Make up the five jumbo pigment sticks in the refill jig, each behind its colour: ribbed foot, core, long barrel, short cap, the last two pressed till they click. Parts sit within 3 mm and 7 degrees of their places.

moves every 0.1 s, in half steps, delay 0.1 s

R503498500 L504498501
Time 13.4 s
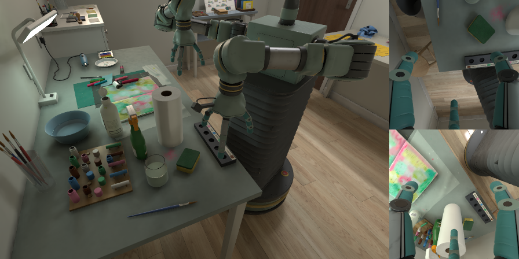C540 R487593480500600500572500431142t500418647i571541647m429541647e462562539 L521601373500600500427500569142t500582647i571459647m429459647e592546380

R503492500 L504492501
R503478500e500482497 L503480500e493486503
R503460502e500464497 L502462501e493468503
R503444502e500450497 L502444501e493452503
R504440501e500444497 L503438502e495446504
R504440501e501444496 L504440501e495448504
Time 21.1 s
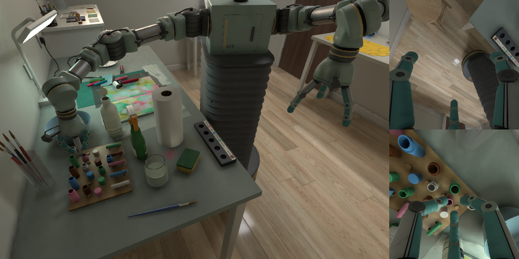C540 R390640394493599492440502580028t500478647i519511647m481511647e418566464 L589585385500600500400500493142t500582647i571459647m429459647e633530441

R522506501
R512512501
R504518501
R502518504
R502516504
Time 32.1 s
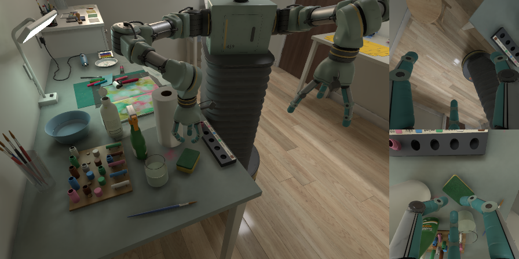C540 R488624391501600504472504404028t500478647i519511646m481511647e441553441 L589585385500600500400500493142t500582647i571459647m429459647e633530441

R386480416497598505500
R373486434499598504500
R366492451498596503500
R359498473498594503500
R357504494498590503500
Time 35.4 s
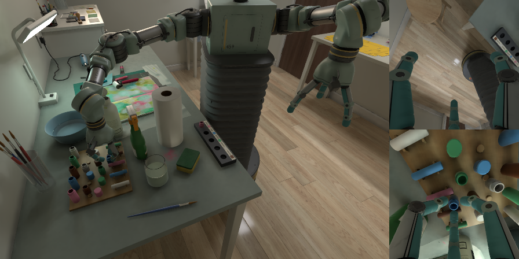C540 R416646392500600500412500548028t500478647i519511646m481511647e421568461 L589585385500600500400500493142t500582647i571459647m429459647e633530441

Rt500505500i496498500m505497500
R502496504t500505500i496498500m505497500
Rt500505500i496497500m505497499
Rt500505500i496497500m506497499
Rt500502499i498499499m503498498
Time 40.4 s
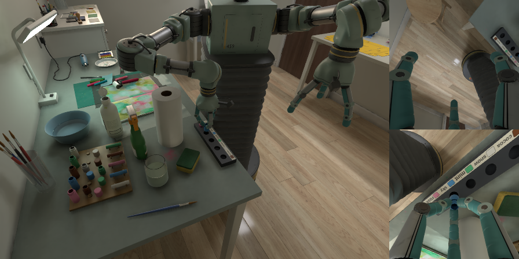C540 R511639433500600500429500430012t500486646i513507646m488507646e442566440 L589585385500600500400500493142t500582647i571459647m429459647e633530441

R502516504500500507500
R502522504500500507500
R502522504
R500520503
R500518503
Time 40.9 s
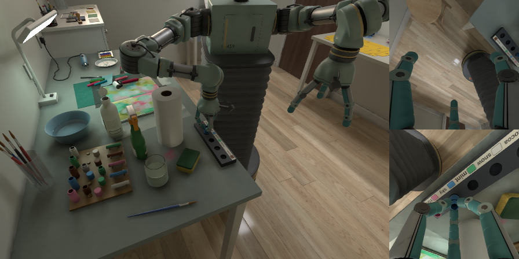C540 R511644433497600500429498430012t500486646i513507646m488507646e445569439 L590585385500600500400500493142t500582647i571459647m429459647e633530441

hold
Rm513492493
hold
hold
Rt500505498i494496497m507496497
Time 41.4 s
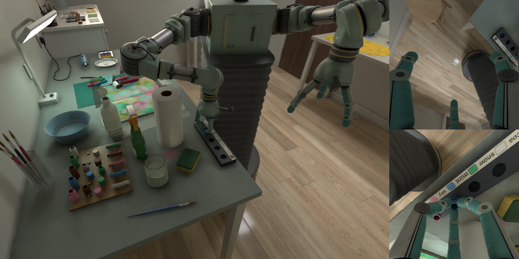C540 R511645433497600500429498430012t500486646i513507646m488506647e445570439 L589585385500600500400500493142t500582647i571459647m429459647e633530441

Rt500499500i500499500m501500500
Rt500498500i501501500m499501500
Rt500498500i502501500m498501500
Rt500497499i503502499m497502499
Rt500494500i506504500m493504499
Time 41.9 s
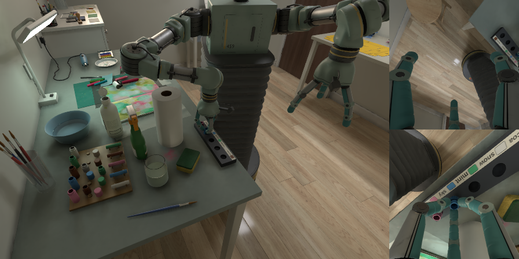C540 R511645433497600500429498430017t500484647i515508646m486508647e445570439 L589585385500600500400500493142t500582647i571459647m429459647e633530441

Rt500494500i505503500
Rm496503500
hold
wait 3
R497484490
R494466474
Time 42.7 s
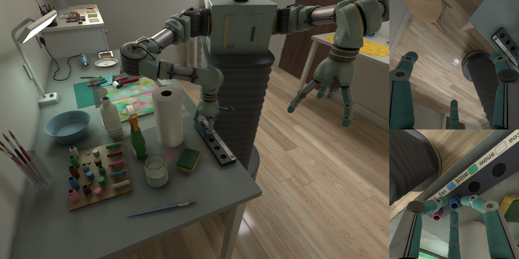C540 R511645433497600500429498430030t500477646i520512646m480511646e445569439 L589585385500600500400500493142t500582647i571459647m429459647e633530441

R485452445497504500500
R475446421
R463444397497508500500t500503499i496498499m504498499
R451442386497508500500t500501500i499499500m501500500
R439442383497510500500t500503499i496498498m504497498
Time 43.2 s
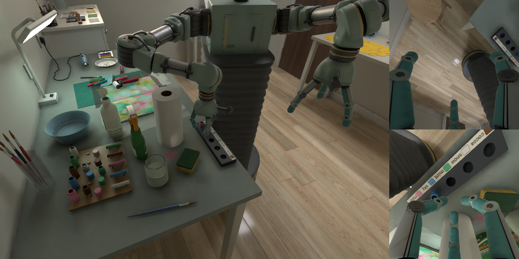C540 R507636419497600499427497432029t500478646i519511646m481511646e443562439 L589585385500600500400500493142t500582647i571459647m429459647e633530441

R429444383497510500500t500499501i501500501m499500501
R420448389496510502500
R411452394496510502500
R399458403494510501500
R389466411494512501500
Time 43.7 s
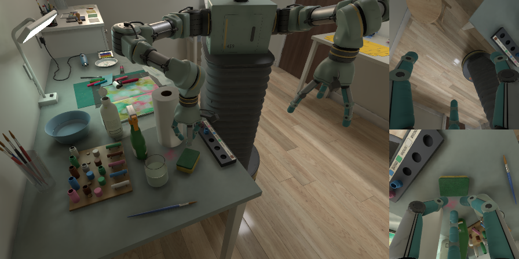C540 R487623389496600497421495438028t500478647i519511647m481511647e441552441 L589585385500600500400500493142t500582647i571459647m429459647e633530441

R379474421494512501500
R373484434496512502500
R364496449494512501500
R360506466494510501500
R357520486494510501500
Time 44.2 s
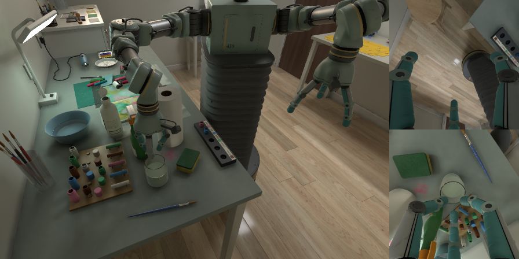C540 R461619373496600495416494446028t500478647i519511647m481511647e439551442 L589585385500600500400500493142t500582647i571459647m429459647e633530441

R360532500496510502500
R365544517496510502500
R374552528496508502500
R393556536496508502500
R412558538497506500500
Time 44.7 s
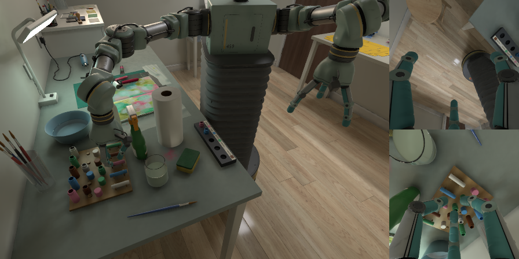C540 R428628372495600492412492453028t500478647i519511647m481511647e432558448 L589585385500600500400500493142t500582647i571459647m429459647e633530441

R437554533
R459548527499502502500
R481530516
hold
hold
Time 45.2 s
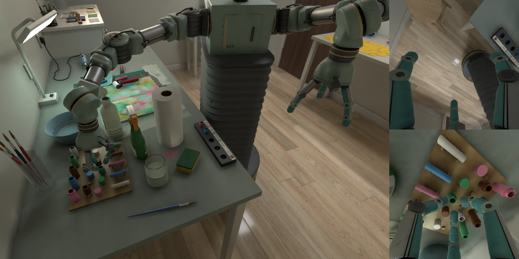C540 R413641379494599491411491455028t500478647i519511647m481511647e428565452 L589585385500600500400500493142t500582647i571459647m429459647e633530441

hold
hold
hold
R504494505
hold
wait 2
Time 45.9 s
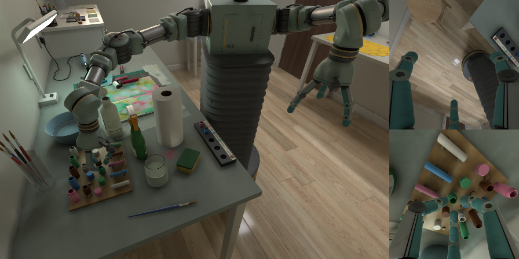C540 R413640379494599491411491455028t500478647i519511647m481511647e427565453 L589585385500600500400500493142t500582647i571459647m429459647e633530441

R503508502
R503520502500500497500
R505526503
R504522505
R502512504
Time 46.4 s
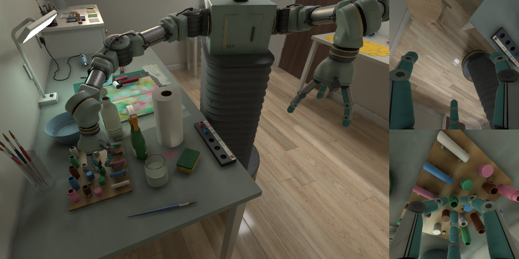C540 R414644379495600491411492455028t500478647i519511647m481511647e428567452 L589585385500600500400500493142t500582647i571459647m429459647e633530441

hold
hold
Rt500505500i496498500m504498500
Ri495498500m505497500
Rt500506500i495497500m505497500
Rt500506500i495497500m505497500
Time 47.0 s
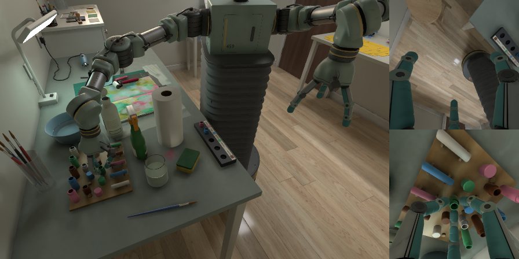C540 R413646379495599491411492455022t500481647i517510647m484509647e428568452 L589585385500600500400500493142t500582647i571459647m429459647e633530441

Rt500505500i495497500m505497500
Rt500501499i498499499m502499499
Rt500505497i493496496m507496496
Rt500509495i488493493m512493492
R503496502t500512494i486492491m515492491
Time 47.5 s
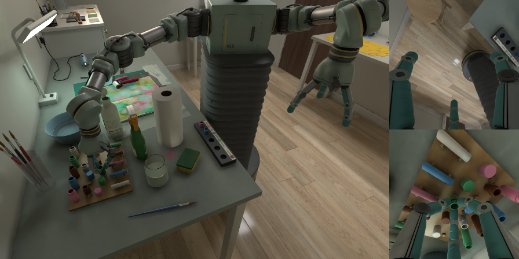C540 R413646379495599491411492456014t500485647i513508647m487507647e429568452 L589585385500600500400500493142t500582647i571459647m429459647e633530441

Ri486492492m514492492
Rm513492493
Ri487494493
Rm512492493
hold
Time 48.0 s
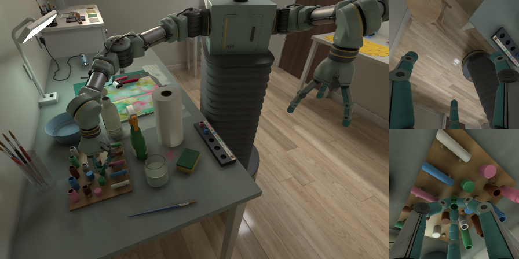C540 R414646379495599491411492455012t500486646i513507646m488507646e429568452 L589585385500600500400500493142t500582647i571459647m429459647e633530441

R503492502
R506474502
R512450497
R529426487
R550412474
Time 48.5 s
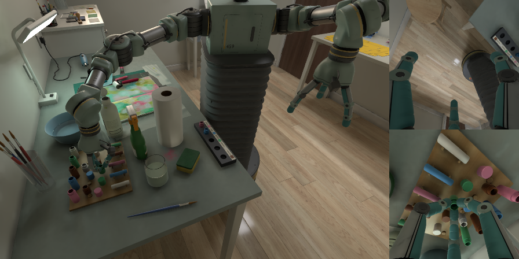C540 R414642378495599491411492455012t500486646i513507646m488507646e428566452 L589585385500600500400500493142t500582647i571459647m429459647e633530441

R580410464502502501500
R604416461
R624428468
R632438481
R638452500501500498500
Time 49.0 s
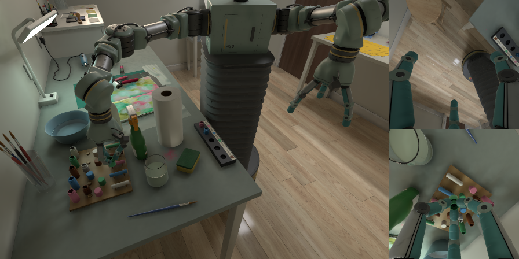C540 R433624370495600492410492456012t500486646i513507646m488507646e434556446 L589585385500600500400500493142t500582647i571459647m429459647e633530441

R642462515501502498500
R640476534m512491492
R638486547e518496486
R631498564501502498500e513504489
R627508574e514512488
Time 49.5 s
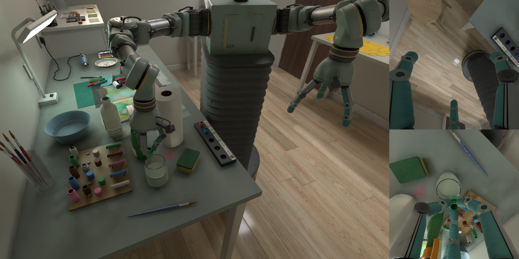C540 R468616376495600492410492457012t500486646i512507646m488507646e439550443 L589585385500600500400500493142t500582647i571459647m429459647e633530441

R621516585
R616522593
R608530597501500498500
R600538601502502497500
R594546602
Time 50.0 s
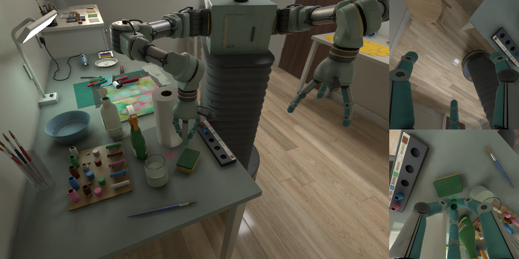C540 R493621394495600492410492457012t500486646i512507646m488507646e440553441 L589585385500600500400500493142t500582647i571459647m429459647e633530441

R588552600
R575552591
R563550580
R547548561
R535542544
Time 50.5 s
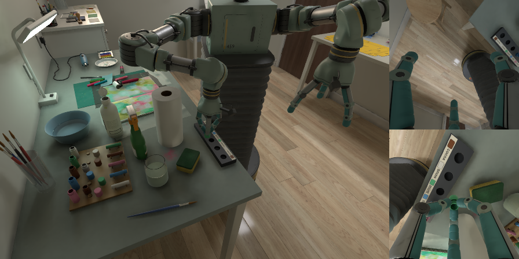C540 R512633415496600493409494458012t500486646i512507646m488507646e447561437 L589585385500600500400500493142t500582647i571459647m429459647e633530441

R517526524
R506510512
hold
hold
hold
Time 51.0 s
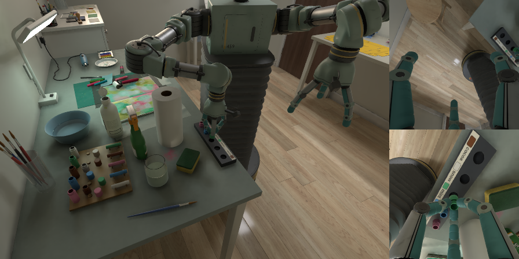C540 R517639421496600494409494458012t500486646i512507646m488507646e451566435 L589585385500600500400500493142t500582647i571459647m429459647e633530441

hold
R499498502
R497498500
R497500500
hold
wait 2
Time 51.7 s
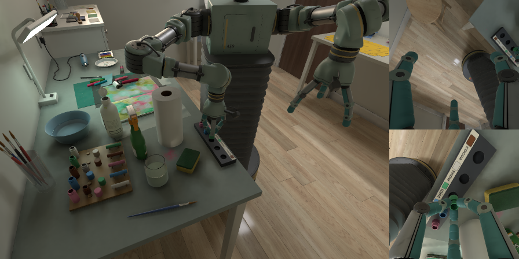C540 R516639421496600494409494458012t500486646i512507646m488507646e450566435 L589585385500600500400500493142t500582647i571459647m429459647e633530441

R499506502504502498500
R496514502505502496500
R496522502
R498522503
R500520503
R502516501
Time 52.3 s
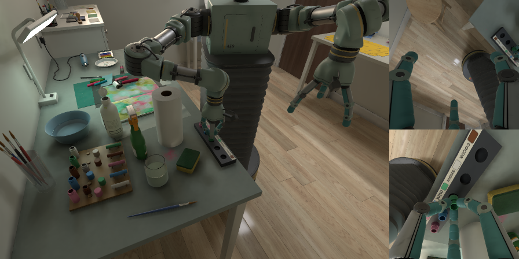C540 R515643421498600496409497459012t500486646i512507646m488507646e449569436 L589585385500600500400500493142t500582647i571459647m429459647e633530441

R502510501
R500504503
hold
hold
hold
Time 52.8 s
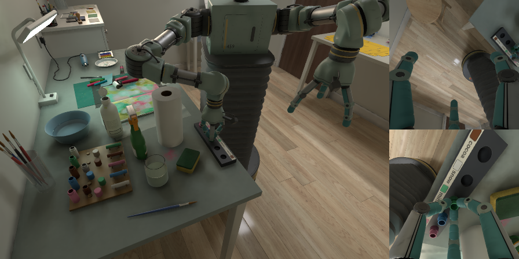C540 R516646421498600496409497459012t500486646i512507646m488507646e450571436 L589585385500600500400500493142t500582647i571459647m429459647e633530441

Rt500506498i493497497m506495497
Rt500499500i499500500m501500500
Rt500499500i501501500m499501500
Rt500498500i502501500m498501500
Rt500497499i503502499m497502499
Rt500493500i506503500m494503500
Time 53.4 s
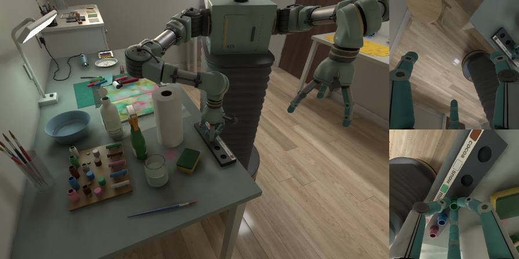C540 R516646421498600496409497459017t500484647i514508647m486508647e450571436 L589585385500600500400500493142t500582647i571459647m429459647e633530441

Rt500494500i505503500m495503500
hold
hold
Rm499501500
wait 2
R496480495
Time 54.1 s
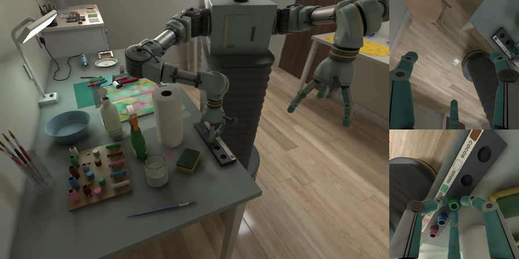C540 R516646421498600496409497459030t500477647i520511646m480511647e450571436 L589585385500600500400500493142t500582647i571459647m429459647e633530441

R490460483500502500500
R473444459500508500500
R457440437501516498500t500497500i503502500m497502500
R439440417501522498500
R427440403501528498500m498501500
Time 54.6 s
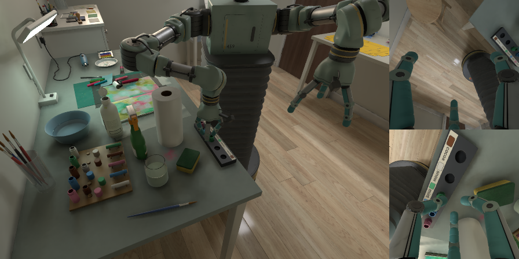C540 R510636412498600497406497465033t500475647i521512646m479512647e447565437 L590585385500600500400500493142t500582647i571459647m429459647e633530441

R416444398501532498500
R411450397500534500500
R406458401498536499500
R402464403498538499500
R393472409501540498500
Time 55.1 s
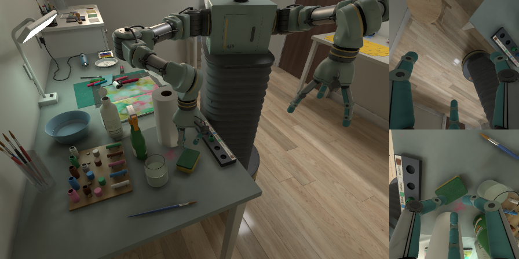C540 R490625388499600498400499491036t500474647i523513646m478513647e442557440 L589585385500600500400500493142t500582647i571459647m429459647e633530441

R388478412500540500500
R382486425500540500500
R373494436500540500500
R367506456500540500500
R364514477500540500500
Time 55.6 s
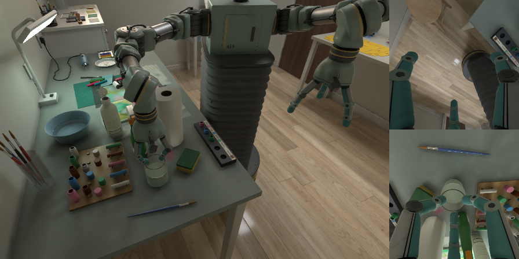C540 R459622368500600500404500527036t500474647i523513646m478513647e445556438 L589585385500600500400500493142t500582647i571459647m429459647e633530441

R367524503499538502500
R373532530499534502500
R385542558500532500500
R399548575500530500500
R420552581500526500500
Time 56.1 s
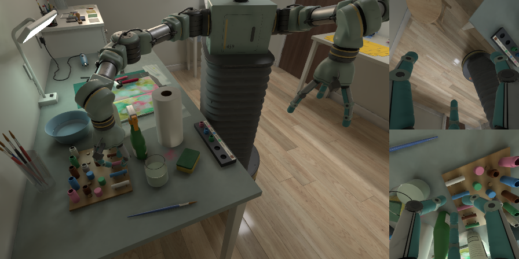C540 R432630373501600500414501550036t500474647i523513646m478513647e439561442 L589585385500600500400500493142t500582647i571459647m429459647e633530441

R444554575500520500500
R466554557500512500500
R485550538500506500500
R496532519
hold
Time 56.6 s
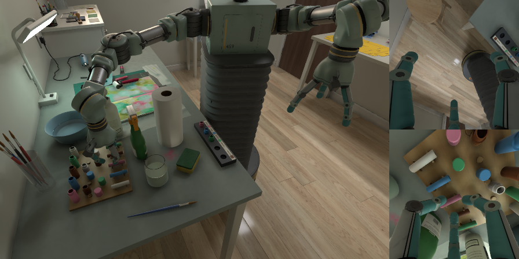C540 R421643386501600500420501561036t500474647i523513646m478513647e425567455 L589585385500600500400500493142t500582647i571459647m429459647e633530441

hold
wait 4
R503494502
hold
hold
R502496504
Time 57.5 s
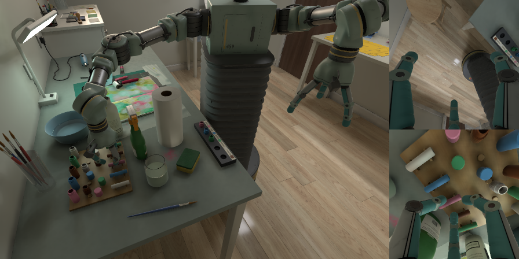C540 R421643387501600500420501561036t500474647i523513646m478513647e425567456 L589585385500600500400500493142t500582647i571459647m429459647e633530441

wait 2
R500512503502502501500
R499528504
R499536504500502503500
R500532503
R502518501
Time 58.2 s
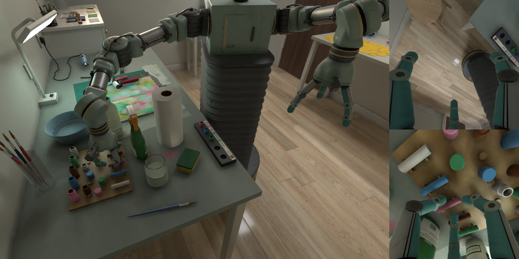C540 R421648387500600501421499561036t500474647i523513646m478513647e426570455 L589585385500600500400500493142t500582647i571459647m429459647e633530441

hold
hold
Rt500504500i497498500m504498500
Rt500505500i496498500
Rt500505500i496498500m504498500
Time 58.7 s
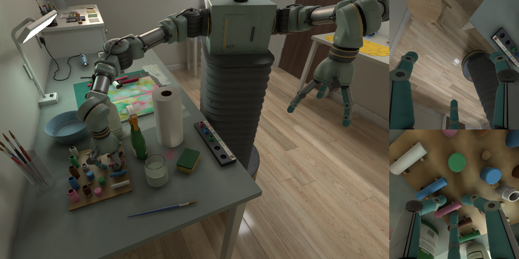C540 R420651387499600501421499562035t500475647i522513646m478513647e427571455 L589585385500600500400500493142t500582647i571459647m429459647e633530441

Rt500505500i496498500m504497500
Rt500505500i496498500m504497500
Rt500505500i496498500m504497500
Rt500505500i496498500m505498500
Rt500505500i496497500m505498500
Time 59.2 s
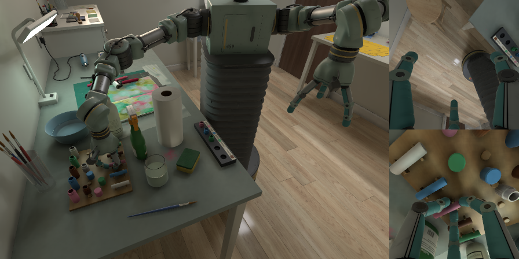C540 R420651387499600500421499562020t500483647i516510647m484509647e427571455 L589585385500600500400500493142t500582647i571459647m429459647e633530441

R502496504t500501500i499499500m501500500
Rt500504498i494496497m506496497
Rt500508495i489494493m511493493
Rt500512493i485492491m515491490
Rm514491491
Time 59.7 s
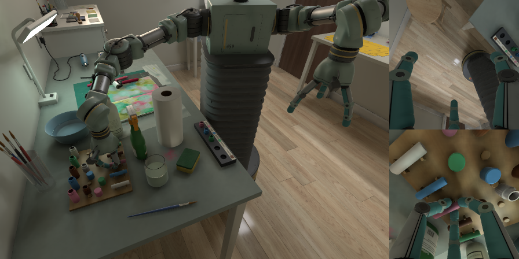C540 R420651387499600500421499562015t500486647i514508646m487508647e426571455 L589585385500600500400500493142t500582647i571459647m429459647e633530441

hold
Rm513491492
Rm513490492
Rt500511495i487492493
Rt500512494m514490491
R503492502
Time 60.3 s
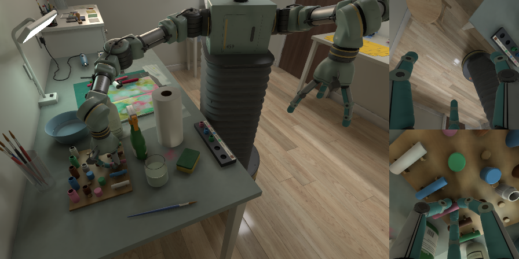C540 R420651387499600500421499562013t500486646i513507645m488507646e426571455 L589585385500600500400500493142t500582647i571459647m429459647e633530441

R508476496i487493493
R515456486500500497500
R533438467501502496500
R552426448501506491500
R574416438502508487500
